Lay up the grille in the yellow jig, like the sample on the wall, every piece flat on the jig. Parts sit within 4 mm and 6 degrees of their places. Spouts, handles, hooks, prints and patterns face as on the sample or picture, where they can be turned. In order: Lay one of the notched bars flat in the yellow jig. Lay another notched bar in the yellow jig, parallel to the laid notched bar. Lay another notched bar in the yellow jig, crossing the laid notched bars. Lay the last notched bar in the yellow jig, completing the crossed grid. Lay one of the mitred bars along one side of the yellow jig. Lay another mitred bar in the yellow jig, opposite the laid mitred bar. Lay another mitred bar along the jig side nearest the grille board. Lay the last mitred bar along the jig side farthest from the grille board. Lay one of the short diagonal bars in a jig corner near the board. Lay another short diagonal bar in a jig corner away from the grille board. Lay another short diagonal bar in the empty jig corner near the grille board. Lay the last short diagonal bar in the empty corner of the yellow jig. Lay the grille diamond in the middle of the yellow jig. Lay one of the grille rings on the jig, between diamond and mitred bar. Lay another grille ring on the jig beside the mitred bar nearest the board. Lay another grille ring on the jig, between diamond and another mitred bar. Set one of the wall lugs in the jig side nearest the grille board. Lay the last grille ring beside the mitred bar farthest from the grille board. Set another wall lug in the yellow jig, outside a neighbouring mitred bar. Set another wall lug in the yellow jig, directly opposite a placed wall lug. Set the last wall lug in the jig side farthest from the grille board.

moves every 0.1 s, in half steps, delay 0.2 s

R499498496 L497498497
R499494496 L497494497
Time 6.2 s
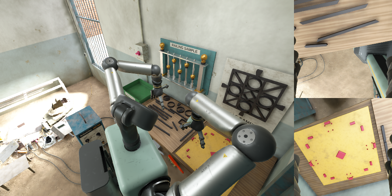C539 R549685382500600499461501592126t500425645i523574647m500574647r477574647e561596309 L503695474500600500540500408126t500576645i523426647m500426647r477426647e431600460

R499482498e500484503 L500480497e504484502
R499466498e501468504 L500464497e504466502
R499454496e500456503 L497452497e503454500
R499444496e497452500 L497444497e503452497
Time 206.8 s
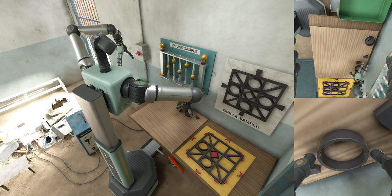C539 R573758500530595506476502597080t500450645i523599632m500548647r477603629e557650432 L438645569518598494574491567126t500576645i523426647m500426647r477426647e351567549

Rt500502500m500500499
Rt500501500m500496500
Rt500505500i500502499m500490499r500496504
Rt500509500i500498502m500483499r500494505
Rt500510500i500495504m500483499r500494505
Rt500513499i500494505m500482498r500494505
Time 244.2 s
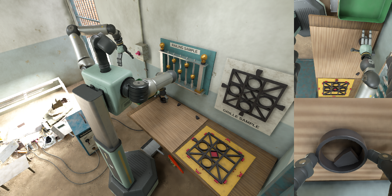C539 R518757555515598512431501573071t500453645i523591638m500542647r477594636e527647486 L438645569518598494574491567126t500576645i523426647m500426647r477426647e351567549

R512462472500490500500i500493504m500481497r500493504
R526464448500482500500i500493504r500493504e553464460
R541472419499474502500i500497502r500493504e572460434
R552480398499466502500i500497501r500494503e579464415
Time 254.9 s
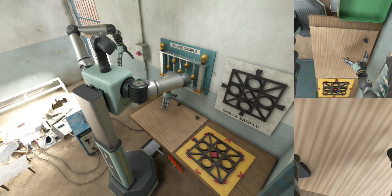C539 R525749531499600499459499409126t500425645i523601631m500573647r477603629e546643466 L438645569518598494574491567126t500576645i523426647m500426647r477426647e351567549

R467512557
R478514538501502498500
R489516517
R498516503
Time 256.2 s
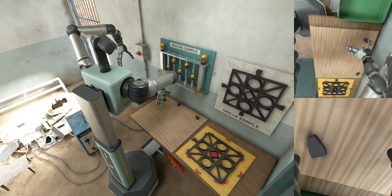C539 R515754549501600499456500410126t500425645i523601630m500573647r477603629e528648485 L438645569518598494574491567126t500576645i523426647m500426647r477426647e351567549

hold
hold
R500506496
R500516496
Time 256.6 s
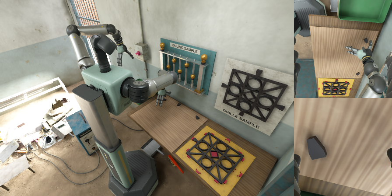C539 R515754548501600499456500410126t500425645i523601630m500573647r477603629e529648485 L438645569518598494574491567126t500576645i523426647m500426647r477426647e351567549

R500520496
R500518496
R499516497
R499512497
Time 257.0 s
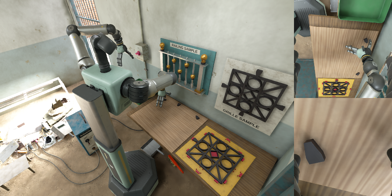C539 R515758548501600499456499410126t500425645i523601630m500573647r477603629e528650485 L438645569518598494574491567126t500576645i523426647m500426647r477426647e351567549

hold
hold
hold
R501498498t500503500i500501499m500497500
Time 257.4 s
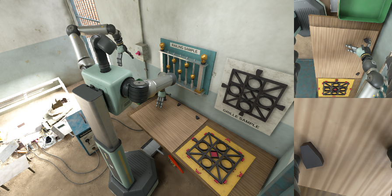C539 R515760548501600499456499410126t500425645i523601630m500573647r477603629e527652485 L438645569518598494574491567126t500576645i523426647m500426647r477426647e351567549

R501500498t500504500m500495500
hold
Rt500503500m500496500
Rt500503500i500502498m500496500
Rt500503500m500496500
Rt500503499m500496499
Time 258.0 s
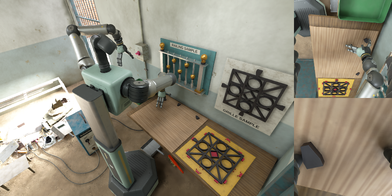C539 R515760548501600499456500410120t500429646i523601631m500568647r477603629e526652485 L438645569518598494574491567126t500576645i523426647m500426647r477426647e351567549

Rt500503499m500496499
Rt500503500m500496500
Rt500503500m500494500
Rt500504500m500494500
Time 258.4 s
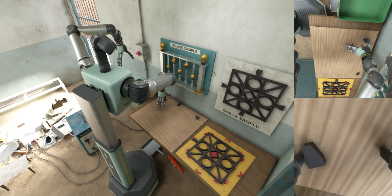C539 R515760548501600499456500410111t500433645i523600631m500562646r477603629e526652485 L438645569518598494574491567126t500576645i523426647m500426647r477426647e351567549

Rt500504500m500495500
Rt500504499m500494500
Rt500503499m500494500
Rt500504500m500494500
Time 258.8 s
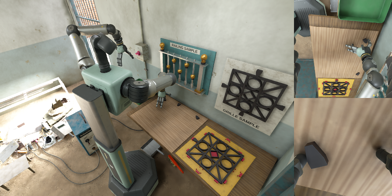C539 R515760548501600499456500410101t500437645i523600631m500556646r477603629e526652485 L438645569518598494574491567126t500576645i523426647m500426647r477426647e351567549

Rt500504500m500494500
Rt500505500m500494500
Rt500505500m500494500
Rt500505500m500494500
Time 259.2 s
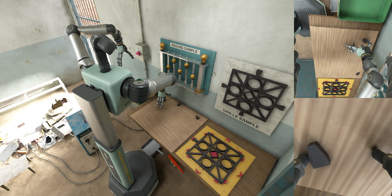C539 R515760548501600499456500410091t500441645i523600631m500549646r477603629e526652485 L438645569518598494574491567126t500576645i523426647m500426647r477426647e351567549

Rt500505500m500495500
Rt500505500m500495500
Rt500505500m500495500
Rt500506500m500495500
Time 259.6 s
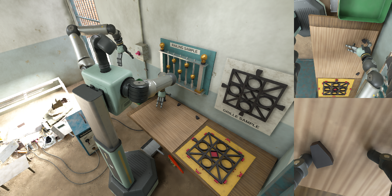C539 R515760548501600499456500410080t500445645i523600631m500543646r477603629e526652485 L438645569518598494574491567126t500576645i523426647m500426647r477426647e351567549

Rt500506500m500495500
Rt500505500m500495500
Rt500505500m500495500
Rt500504500m500495500
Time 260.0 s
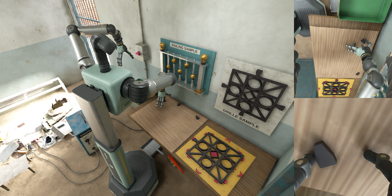C539 R515760548501600499456500410069t500451645i523600631m500537646r477603629e526652485 L438645569518598494574491567126t500576645i523426647m500426647r477426647e351567549

Rt500505500m500495500
Rt500505500m500495500
Rt500505500m500495500
Rt500505500m500495500
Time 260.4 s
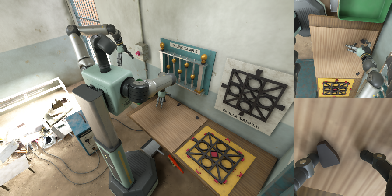C539 R515760548501600499456500410059t500455645i523600631m500532646r477603629e526652485 L438645569518598494574491567126t500576645i523426647m500426647r477426647e351567549

Rt500505500m500495500
Rt500505500m500495500
Rt500505500m500496500
Rt500505500m500496500
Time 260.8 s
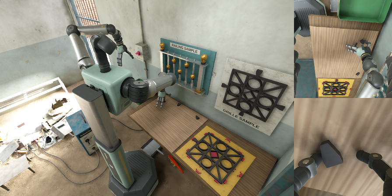C539 R515760548501600499456500410049t500460645i523600631m500526646r477603629e526652485 L438645569518598494574491567126t500576645i523426647m500426647r477426647e351567549

Rt500505500m500496500
Rt500505500m500496500
Rt500505500m500496500
Rt500505500m500496500
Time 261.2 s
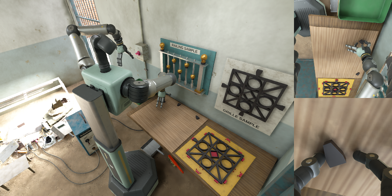C539 R515760548501600499456500410039t500465645i523600631m500522646r477603629e526652485 L438645569518598494574491567126t500576645i523426647m500426647r477426647e351567549

Rt500505500m500496500
Rt500505500m500496500
Rt500505500m500496500
Rt500505500m500496500
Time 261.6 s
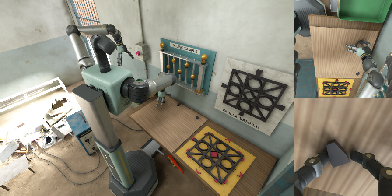C539 R515760548501600499456500410030t500470645i523600631m500517646r477603629e526652485 L438645569518598494574491567126t500576645i523426647m500426647r477426647e351567549

Rt500503500m500496499
Rt500508498i500499500m500487495r500497502
Rt500514495i500496503m500479490r500494505
Rt500516494i500494505m500477488r500494505
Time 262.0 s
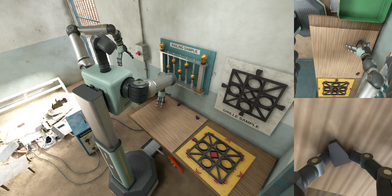C539 R515760548501600499456500410025t500473645i523601631m500515647r477603629e526652485 L438645569518598494574491567126t500576645i523426647m500426647r477426647e351567549

Rt500517494i500495504m500477489r500494505
Ri500496503r500494505
R499490497r500493505
R499480497t500516495i500497502r500493505
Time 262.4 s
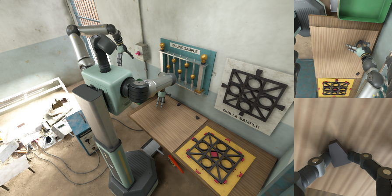C539 R515760548501600499456500410022t500474645i523593637m500514646r477597634e526652485 L438645569518598494574491567126t500576645i523426647m500426647r477426647e351567549

R499470497
R503464492i500498501r500494504e514476497
R516462475500510500500e532476480
R533466455500522500500i500498501e548482461
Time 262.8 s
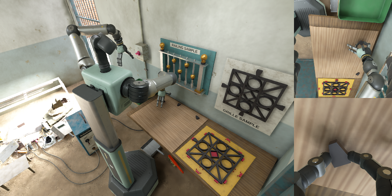C539 R515757548501600499456500410022t500474645i523590640m500514646r477589640e528650485 L438645569518598494574491567126t500576645i523426647m500426647r477426647e351567549

R552476431502532501500i500496502r500499500e564488439
R567482415502540501500
R576488401500548500500i500496502
R578492398499550502500i500496502r500497501
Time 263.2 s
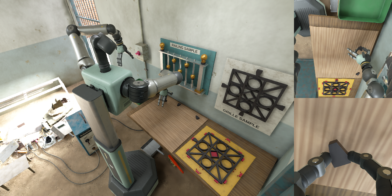C539 R522751540501600499444500417022t500474645i523587641m500514646r477585642e538645476 L438645569518598493574491567126t500576645i523426647m500426647r477426647e351567549

R577496399499548502500i500496502r500496502
R578498400500550500500i500496502r500495502
R577498402500550500500i500497501r500495502
R579498403500548500500
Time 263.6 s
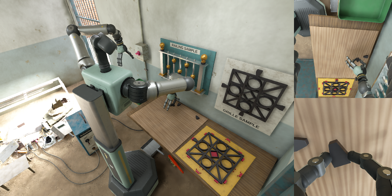C539 R539749518501600499418500443021t500474645i523582643m500514646r477583643e552645454 L438645569518598494574491567126t500576645i523426647m500426647r477426647e351567549

R579498403498548499500i500497501
R580500401498550499500e515488415
R582500402500550500500e510486419
R583498404500550500500
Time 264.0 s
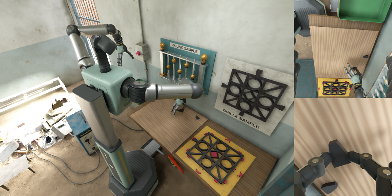C539 R556749498501600499403501476021t500474645i523579645m500514646r477578645e559644432 L438645569518598494574491567126t500576645i523426647m500426647r477426647e351567549

R585496405500550500500
R583498408498548499500
R584498406498548499500
R586498407501550498500
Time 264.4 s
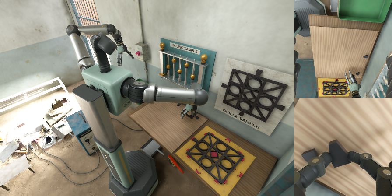C539 R574749477501600498401501514021t500474645i523578645m500514646r477578645e560642414 L438644569518598494574491567126t500576645i523426647m500426647r477426647e351567549

R585498409501550498500
R585498409498548499500
R586498410498548499500
R587498413500548500500e499502502
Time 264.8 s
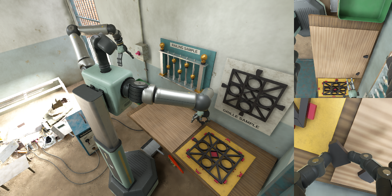C539 R592749457501600498413501549021t500474645i523578645m500514646r477578645e558641403 L438645569518598494574491567126t500576645i523426647m500426647r477426647e352567549

R588500411500550500500e503508518
R586502415498548499500e505514541
R573508425498540499500
R557512439498534499500
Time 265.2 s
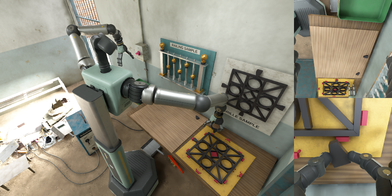C539 R612749438499600497436502577021t500474645i523578645m500514646r477578645e558641403 L438645569518598494574491567126t500576645i523426647m500426647r477426647e352567549

R542518451498528499500e496548594
R530518462498520499500e487554593
R522514476499512497500e483552565
R512514489
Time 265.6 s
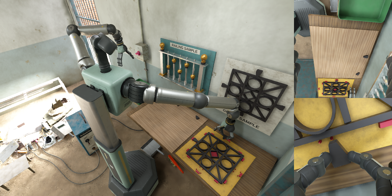C539 R625753424498600497459502591021t500474645i523578645m500514646r477578645e558649418 L438645569517598494574491567126t500576645i523426647m500426647r477426647e352567549

R500514496
R495508497
R496500500
hold
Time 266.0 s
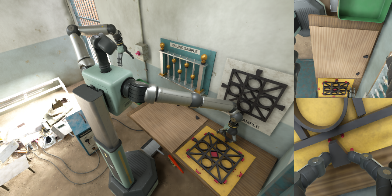C539 R629756421499600497464502593021t500474645i523578645m500514646r477578645e556656426 L438645569517598494574491567126t500576645i523426647m500426647r477426647e351567549

hold
hold
hold
R493494500
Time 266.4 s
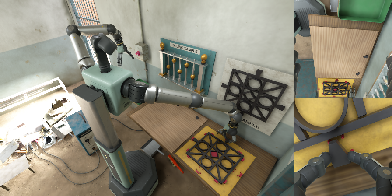C539 R629757421499600497464503593021t500474645i523578645m500514646r477578645e556657426 L438644569517598494574491567126t500576645i523426647m500426647r477426647e352567549

R490494501
hold
hold
hold
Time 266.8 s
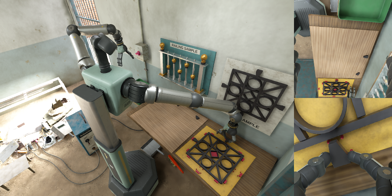C539 R628757421499600497464503593021t500474645i523578645m500514646r477578645e556656426 L438644569517598494574491567126t500576645i523426647m500426647r477426647e352567549

hold
R497498501501498503500
R498500499500498504500
R496500500
R494502499
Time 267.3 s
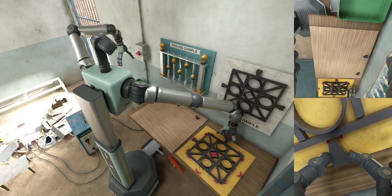C539 R628757421499600497463502593021t500474645i523578645m500514646r477578645e556656426 L438644569517598494574491567126t500576645i523426647m500426647r477426647e352567549

R495502497500500500500
R493502496
R494502499
R494504499
